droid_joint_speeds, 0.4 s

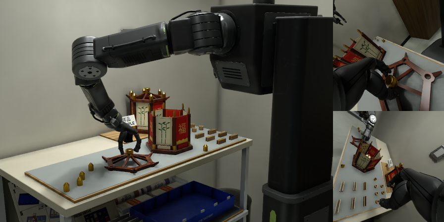R joints 97 66 -103 86 121 -56 -49, 545 -319 285, 0 0 -100, 51 86 0, 22, tips 12 16 104, 12 63 106, 5 36 62, -8 34 55, -18 33 50. L joints 76 52 -115 86 130 -38 -86, 458 211 64, 0 0 -100, 0 100 0, 43, tips 12 -11 104, 20 -67 105, 6 -67 105, -8 -34 55, -18 -33 50. Torso joints 823. Base. Camera -704 883 507, 79 -57 -22, -58 -81 0

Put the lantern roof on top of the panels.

[0.00, 0.00, 0.00, 0.00, 0.00, 0.00, 0.00, 0.74, 0.000, 0.000, 0.000, 0.000, 0.000, 0.000, 0.000, 0.000, 0.000, 0.000, 0.000, 0.000, 0.000, 0.000, 0.000, 0.00, 0.00, 0.00, 0.00, 0.00, 0.00, 0.00, 0.65, 0.003, -0.027, 0.003, -0.004, 0.010, 0.003, -0.008, 0.010, 0.005, 0.000, 0.000, 0.000, 0.000, 0.000, 0.000, 0.000, 0.000, 0.000, 0.000]
